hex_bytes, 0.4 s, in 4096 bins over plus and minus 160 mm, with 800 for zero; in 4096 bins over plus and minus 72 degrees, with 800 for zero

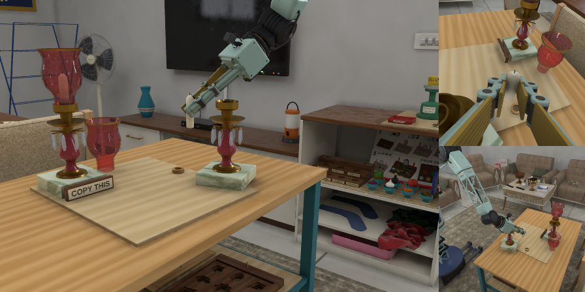R -76 185 1124, -71 64 -29, -39 -1 92, 20. Base. Camera 390, 0 26 97, 100 0 0

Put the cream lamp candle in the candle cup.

9BD61A47B7068008C5EB9800800800
